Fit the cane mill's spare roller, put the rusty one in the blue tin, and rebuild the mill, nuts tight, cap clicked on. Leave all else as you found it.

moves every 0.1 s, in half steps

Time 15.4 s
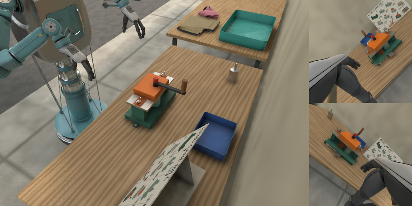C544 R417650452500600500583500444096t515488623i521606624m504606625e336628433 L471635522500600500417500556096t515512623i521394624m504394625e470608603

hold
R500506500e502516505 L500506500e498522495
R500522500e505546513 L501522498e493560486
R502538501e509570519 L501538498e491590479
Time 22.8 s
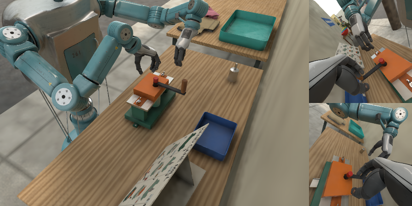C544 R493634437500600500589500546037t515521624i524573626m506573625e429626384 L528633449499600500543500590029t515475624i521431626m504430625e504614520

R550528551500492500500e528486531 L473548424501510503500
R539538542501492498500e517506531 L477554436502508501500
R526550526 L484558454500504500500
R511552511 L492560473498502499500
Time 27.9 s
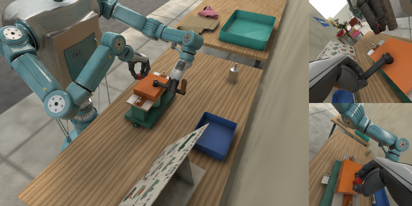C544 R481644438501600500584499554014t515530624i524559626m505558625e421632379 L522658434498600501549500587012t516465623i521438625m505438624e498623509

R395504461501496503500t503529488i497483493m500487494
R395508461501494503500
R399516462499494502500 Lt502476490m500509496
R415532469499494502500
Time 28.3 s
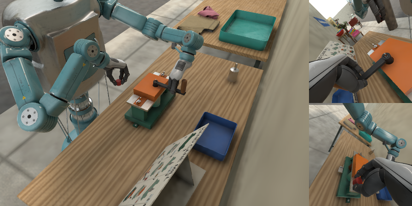C544 R461646431501600500583499556013t515531624i525559626m506558625e404635368 L522658434498600501549500587012t516465623i521438625m504438624e498623509

R436550478
R459564485t503525491i495485494m500488494
R475574492t502520493i496487495m500491495
R489578495
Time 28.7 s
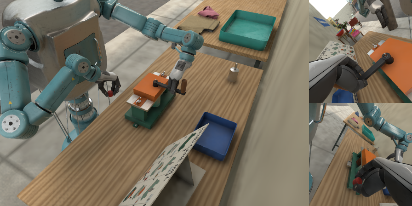C544 R451661427500600500582499558014t515530624i524559626m506559625e387640365 L522658434498600501549500587012t516465623i521439625m504438624e498623509

R496578498
R500578500
R500578500
R500578500t502522493m499490496
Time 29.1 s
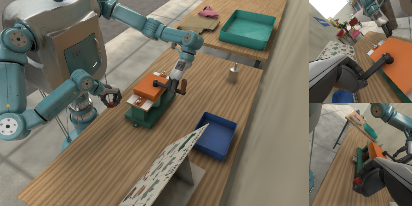C544 R451676427500600500581500558014t515530624i525559626m506559625e379646367 L522658434498600501549500587012t516465623i521439625m504438624e498623509

R500578500t503525491i496485494m499489495
R500572500t503528489i496483493m499487494
R500562500500500500500t503529489
R498546499
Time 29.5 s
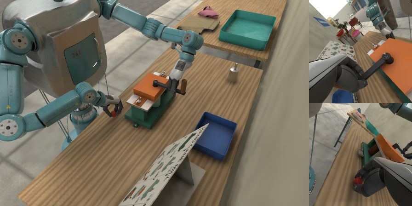C544 R451693427500600500581500558013t515531624i524559626m505558625e374650370 L522658434498600501549500587012t516465623i521439625m504438624e498623509

R500530500
R500522500
R500518500
hold
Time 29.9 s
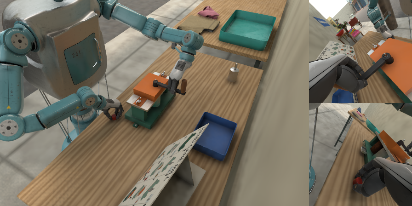C544 R451697427500600500581500558013t515531624i524559626m505558625e373651372 L522658434498600501549500587012t516465623i521439625m504438624e498623509

hold
R500500500
hold
Rt502522492i497486495m500490495
Rt501508498i499495499m500497499
Rt500499500i500501500m500501500
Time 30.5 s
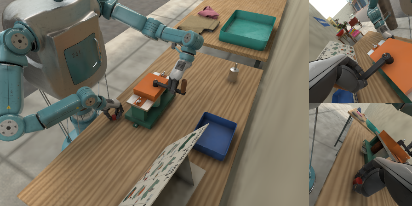C544 R451697427500600500581500558015t515530624i524560626m505559625e372651372 L522658434498600501549500587012t516465623i521439625m504438624e498623509

Rt500499500i500501500m500501500
Rt500499500i500502500m500502500
Rt500499500i500502500m500502500
Rt500495500i500507500m500507500
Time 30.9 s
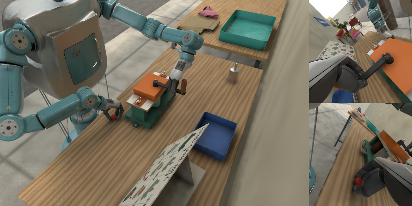C544 R451697427500600500581500558020t515527624i524563626m505561625e372651372 L522658434498600501549500587012t516465623i521439625m504438624e498623509

Rt500490500i500514499m501513500
Ri499513499m501512500
Rt500496500i499506499m501507500
hold
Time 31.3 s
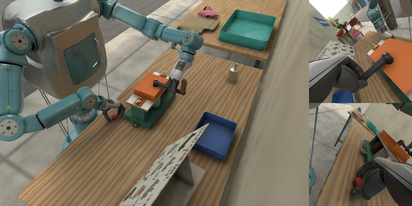C544 R451697427500600500581500558041t515519624i524575625m506574626e372651372 L522658434498600501549500587012t516465623i521439625m504438624e498623509

Ri500499500
R500494500
R500464500
R500430500
R500408500
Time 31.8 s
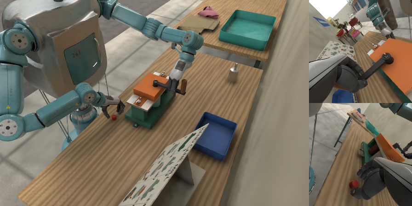C544 R451692427500600500581500558040t515519624i524574625m506574626e374650370 L522658434498600501549500587012t516465623i521439625m504438624e498623509

R500398500
R502396501
R504396502
R513398505
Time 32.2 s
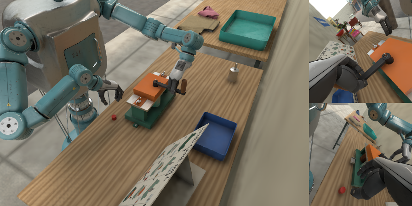C544 R451667427500600500581500558040t515519624i524574625m506574626e383644366 L522658434498600501549500587012t516465623i521439625m504438624e498623509

R526404511500498500500
R543418516500490500500
R557436519499482502500
R568454524500472500500
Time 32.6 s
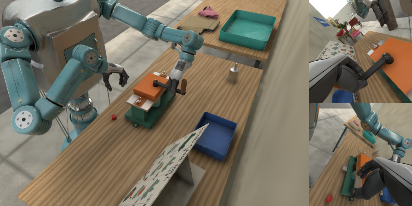C544 R460649430500600500577500564040t515519624i524574625m506574626e401637367 L522658434498600501549500587012t516465623i521439625m504438624e498623509

R576470530500466500500
R588484533500466500500
R596494536501466498500
R598498536501466498500
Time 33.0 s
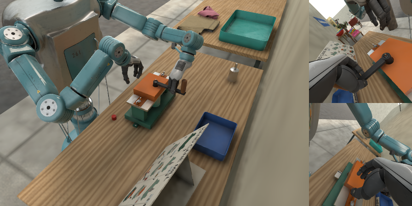C544 R476645436499600500561501579040t515519624i524574625m506574626e419631376 L522658434498600501549500587012t516465623i521439625m504438624e498623509

R596500536501466498500
R594506535501468498500
R585514531501470498500
R557534519499480497500
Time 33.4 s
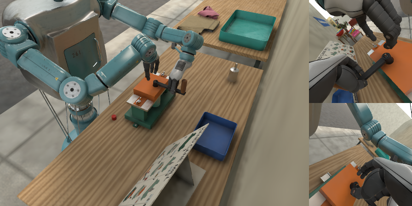C544 R496645444499600501539500592040t515519624i524574625m506574626e434624391 L522658434498600501549500587012t516465623i521439625m504438624e498623509

R528552510
R510550502
R503540499 Lm500510495
R501530498500500500500
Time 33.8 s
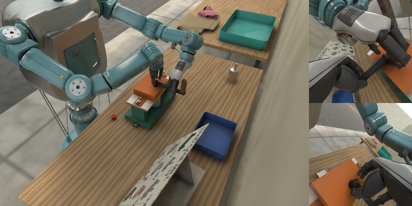C544 R502655446500600500533500594040t515519624i524574625m506574626e435627395 L522658434498600501549500587012t516465623i521439625m504438624e498623509

R498522499
R500512500
hold
R500500500
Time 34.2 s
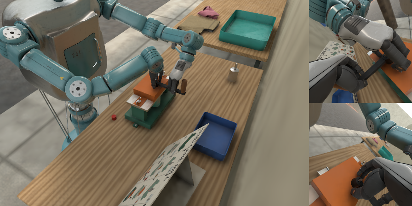C544 R502658446500600500533500594040t515519624i524574625m506574626e434628395 L522658434498600501549500587012t516465623i521439625m504438624e498623509

hold
Rt500503500i500498500m500497500
Rt500505500i500495500m500495500
Rt500505500m500495500
Rt500505500i500495500m500495500
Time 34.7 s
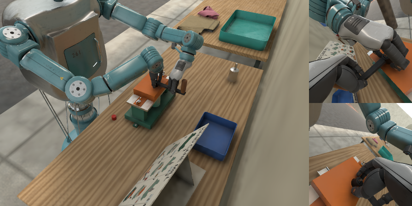C544 R502659446500600500533500594032t515523624i524570625m506570626e434628395 L522658434498600501549500587012t515465623i521439625m504438624e498623509

Rt500504500i500495500m500495500
Rt500504500i500495500m501495500
Rt500505500i500495500m501495500
Rt500505500i500495500m500494500
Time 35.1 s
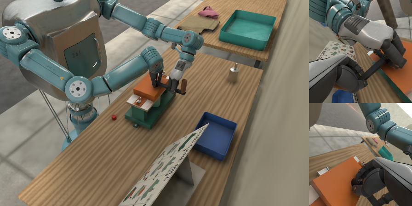C544 R502659446500600500533500594022t515527625i524564625m507564626e434628395 L522658434498600501549500587012t515466623i521439625m504438624e498623509

Rt500499500i500495500m500494500
Ri500499500m500497500
Rt501513496i499495498m500495497
Rt502526492i498491497m499491495
